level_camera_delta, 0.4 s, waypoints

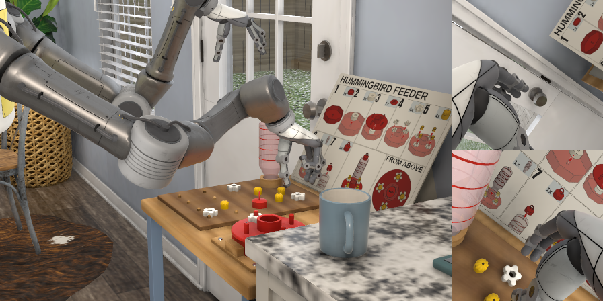R 159 448 1476, -1 100 0, 86 1 51, 49, tips 13 18 134, 25 83 135, 7 84 135, -11 43 71. L 33 196 1786, 12 95 30, -97 18 -18, 104, tips 9 10 133, 25 -112 135, 6 -113 135, -11 -113 131. Base. Camera 508, 0 25 97, 100 1 0

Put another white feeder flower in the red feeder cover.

R502514506500505498501t500500500i501500500m500500500r500500499 L500500499499500500500 B500500500
